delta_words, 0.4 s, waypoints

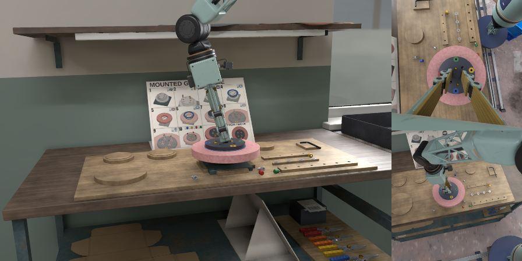R 83 258 1141, 26 96 -1, -4 0 -100, 33. Base. Camera 381, -1 21 98, 100 3 0

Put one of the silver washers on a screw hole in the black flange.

R right 5 up 15 tipaway 0 B500500500
